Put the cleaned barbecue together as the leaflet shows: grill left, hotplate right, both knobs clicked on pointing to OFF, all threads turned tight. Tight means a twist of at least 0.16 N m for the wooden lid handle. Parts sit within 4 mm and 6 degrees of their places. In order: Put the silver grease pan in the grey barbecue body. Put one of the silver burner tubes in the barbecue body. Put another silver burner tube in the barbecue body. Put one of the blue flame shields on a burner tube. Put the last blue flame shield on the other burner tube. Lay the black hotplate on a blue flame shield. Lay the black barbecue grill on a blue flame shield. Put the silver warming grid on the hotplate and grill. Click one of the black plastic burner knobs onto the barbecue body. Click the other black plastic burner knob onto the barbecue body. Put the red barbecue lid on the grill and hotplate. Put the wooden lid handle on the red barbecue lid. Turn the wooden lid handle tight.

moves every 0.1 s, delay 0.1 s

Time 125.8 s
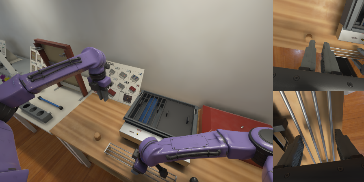C541 R500660297477597511458500409066e594584284 L458605354501600499591499458016e395563301

R500500500500499500460
R500500500500500500460
R500500500500500500490
R500500499500500500490
R500500499500500500490
hold
hold
R500500500
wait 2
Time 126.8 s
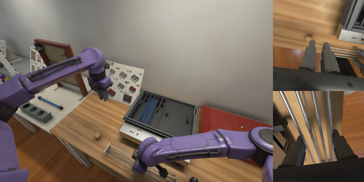C541 R500660297476597511458500409055e594584285 L458605354501600499591499458016e395563301

R500483501e503493499
R501465502e504480499
R503446506e508469497 Le500500500
R507438512e511464494
R512436521e512466491
R517439530e514472489
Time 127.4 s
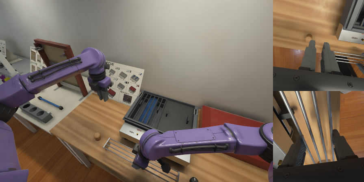C541 R501646299477597511458500409055e596576284 L458605354501600499591498458016e395563301

R523447539e515479488
R527455546e513484489
R530465552e511491491
R532472556e508497494
R534479558e503501498
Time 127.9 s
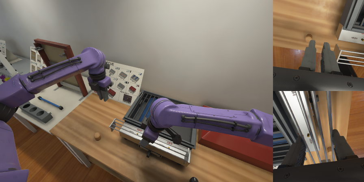C541 R510624315477597510459500409055e602567279 L458605354501600499591499458016e395563301

R535484559e501504500
R535487560e497505503
R535489560e492504506
R535489560e487502509
R535490560e483503511
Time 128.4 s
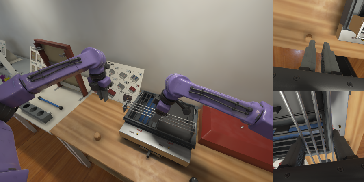C541 R525617340476597510459499409055e601569279 L458605354501600499591499458016e394563301

R535491560e478503513
R535494561501502500500e471503516
R534499561e462506519
R532506557
R524518541
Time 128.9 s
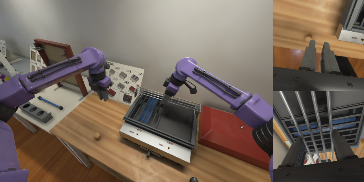C541 R538614363476597510458499409055e591570286 L458605354501600499591499458016e394563301

R515526524
R506521511
R502511504
hold
hold
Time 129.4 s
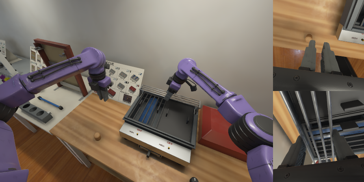C541 R546622377476596511457500410055e580574290 L458605354501600499591499458016e394563301

hold
R500499499
hold
R500499499
R499501499501499499500
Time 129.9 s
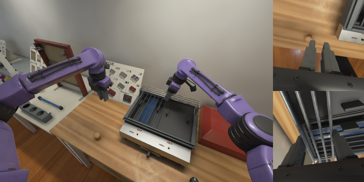C541 R546622377477597511457500410055e581574290 L458605354501600499591498458016e395563301

R499507499
R499513499
R500516499
R501516500
R501512499
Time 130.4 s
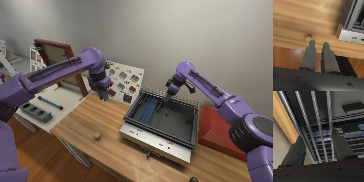C541 R546626377477597512458501409055e581575289 L458605354501600499591498458016e395563301

hold
hold
hold
R500500500
hold
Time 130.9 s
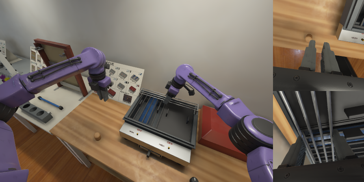C541 R546629377477597512458501409055e582577289 L458605354501600499591499458016e395563301

hold
hold
R500500500500500500510
hold
hold
hold
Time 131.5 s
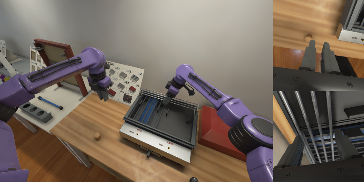C541 R546629377477597512458501409065e582577290 L458605354501600499591499458016e395563301

R500492500
R500479500
R502467492500503499500e511486497
R506464478498507497500e527482489
R511471462497512495500e544480480
R515485447496516493500e553482472
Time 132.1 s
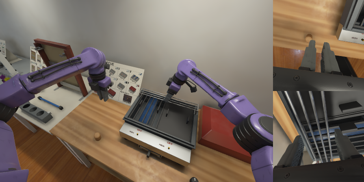C541 R547620374478597512455501411065e585573288 L458605354501600499591498458016e395563300

R517498437495517493500e553485469
R517507433494518493500e549488466
R517512432493518494495e542488466
R517515432492518494500e536490467
R517516432492518494500e532491467
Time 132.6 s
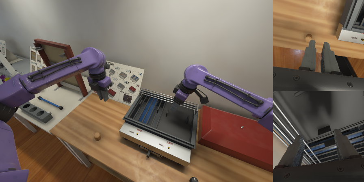C541 R553618350491599511435502424060e606566276 L458605354501600499591498458016e394563301

R517516432492518494500e528493468
R516516432492518495500e526496468
R516517432491518495500
R515518433491518496500
R515521434491518496500
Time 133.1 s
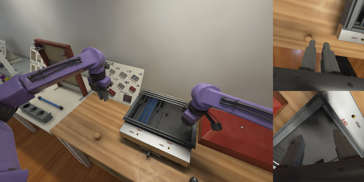C541 R560625322500600502417501444060e619564261 L458605354501600499591498458016e395563301

R515525435491518496500e519506468
R514529437490518497500e518511469
R513536441490518497500e515516473
R511543447490518498500e512518478
R509551455490518498500e508521486
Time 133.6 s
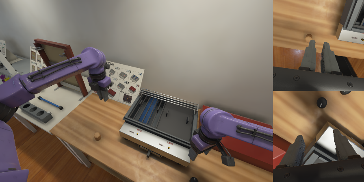C541 R566635296504599489406500467060e627566248 L458605354501600499591498458016e394563301

R507556465491518498500e506521492
R504555475492516499500e501521501
R502549485494513499500e499519506
R500535493496509500500
R500520497
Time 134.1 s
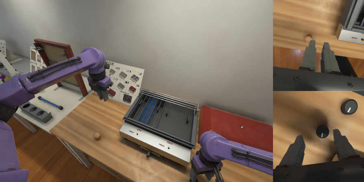C541 R569657281502597476400500491060e629574245 L458605354501600499591499458016e394563301

hold
hold
hold
R500508500500500500500
R501515501
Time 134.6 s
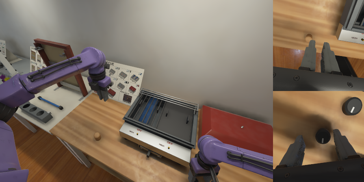C541 R569662281501597474400500496060e629576246 L458605354501600499591499458016e395563301

R501520501
R500518500
R500512500500501500500
hold
hold
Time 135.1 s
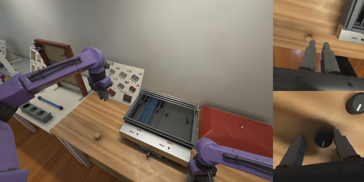C541 R569669281501597474400500496060e628579248 L458605354501600499591499458016e395563301

hold
R500500500500500500460
R500500500500500500460
R500500500500500500460
R500500500500500500467
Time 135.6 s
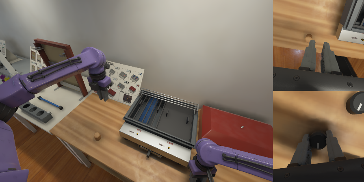C541 R569669281501597474400500496033e628579248 L458605354501600499591499458016e395563301

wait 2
R500486500
R500471500
R498455502500501500500e505483488
R495446503500502500500e502481491
R487443508500503500500e497477502
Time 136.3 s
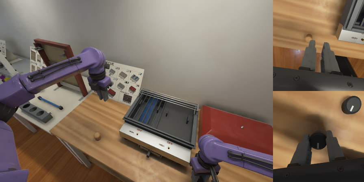C541 R569660281500597475400500497033e629576246 L458605354501600499591499458016e394563301

R479444514499504500500e491473514
R469450521499504499500e483472530
R460457527499504500500e476474539
R453466531500504500500e469476546
R449475534500504500500e465480547
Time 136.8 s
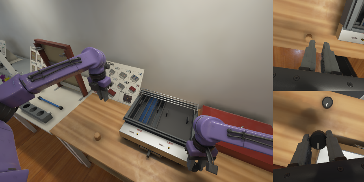C541 R558638289500597474400500502033e625565253 L458605354501600499591499458016e394563301

R447482535500504501500e460485547
R446487536500504501500e455490546
R445491537500504501500e454494542
R445494537501504501500e451497539
R444496537501504501500e449500536
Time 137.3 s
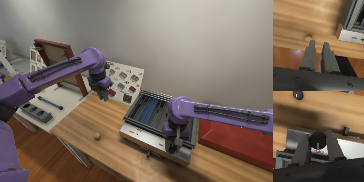C541 R536631304499596473400501508033e607558272 L458605354501600499591499458016e395563301

R444497537501505501500e447501532
R444499538501505501500e445505529
R445502537501505501500e444508525
R447507536501504500500e443515522
R451513534501504500500
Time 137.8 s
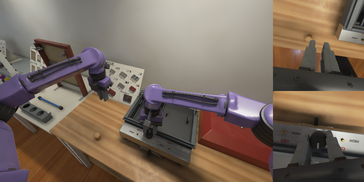C541 R512630319496596473401500514033e584559286 L458605354501600499591499458016e395563301

R464522525
R479527515
R492522506502501501500
R498513502
hold
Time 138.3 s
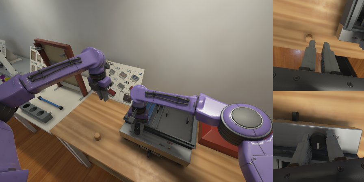C541 R501639327496597474402500517033e568566291 L458605354501600499591498458016e395563301

hold
hold
R501501499498503499500
R502502499497505499500
R502506499498505499500
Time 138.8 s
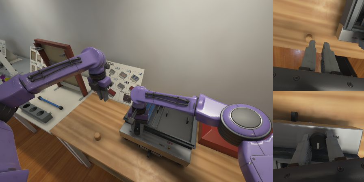C541 R501639327495596474402500519033e568567291 L458605354501600499591498458016e395563301

R501510499
R500514500e500509501
R500515500e499511502
R500513499
R500510499
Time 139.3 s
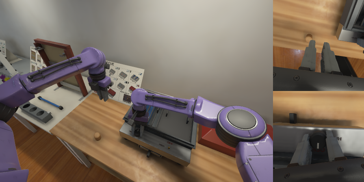C541 R501644327495596473403501523033e567569292 L458605354501600499591498458016e395563301

R500509498
R500511498
hold
hold
hold
R500504499
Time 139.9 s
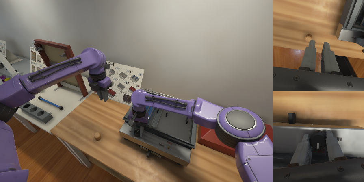C541 R501645328494596474403500523033e567570292 L458605354501600499591499458016e394563301

R500498500
R500497500
hold
hold
hold
R500497500499500499510
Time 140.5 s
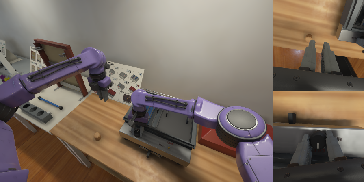C541 R501645327494596474403501523033e567569292 L458605354501600499591498458016e394563301

hold
R500497500
hold
R500492500
R501478500e503490498
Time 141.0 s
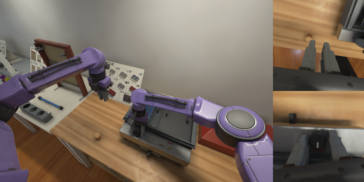C541 R501644327495596473403501523043e567569292 L458605354501600499591499458016e395563301

R501462500e505482496
R502449499e505476495
R505441499e505470493 L506502493501501499526
R511436498e509466490 L518506482501503499500
R518435497e515466487 L531511470502506499500
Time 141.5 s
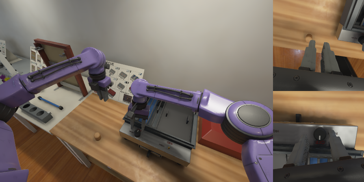C541 R501628327495596473403501523043e569561290 L458605354501600499591498458017e394563301

R527437495e520467485 L542514461503507499500
R536440494e526470483 L547516456503508499500
R543445493 L550517453503508498500
R549450493 L550517452503508498500
R554456492e536479476 L550517452503508498500
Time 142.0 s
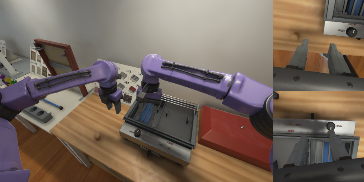C541 R513602326495596473403501523043e578548284 L475611339503600503586499449042e397563303

R558461491e537483475 L550517452503509498500
R561466491e538487473 L550517453503509498500
R564469491e536489472 L550517453503509497500
R565472491e534491471 L550517453503508497500
R565473490e532492470 L550517453502508497500
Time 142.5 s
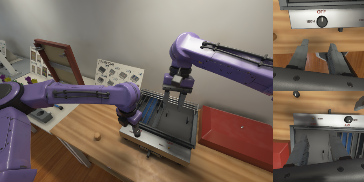C541 R536586322495596473403501523043e593540273 L496618318506600507579500439042e409562310

R566476490e529494470 L550517452502508497500
R564484491e527498472 L550517452502508497500
R558495492e526504476 L551517452503509497500
R544503494 L551518453503509497500e564505507
R525505496 L550520454503509497500e567508502
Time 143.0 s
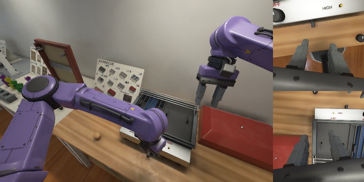C541 R563577318495596473403501523043e606539261 L517626298510599510571500430042e432561317

R510503498 L549523454502508496500e564511498
L548526455502508496500e564514493
L545532457502508496500e560518490
L543538460503508496500e557525487
L538546466503508496500e549531486
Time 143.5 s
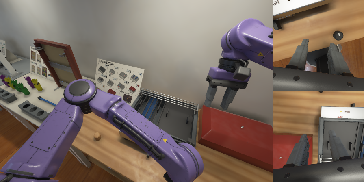C541 R569578317495596473403502523043e609540258 L538636279515598512562500422042e460565316

L531554472503508496500e539538487
L522556481502508497500
L513551489501507497500
L506538496
L502522499501502498500
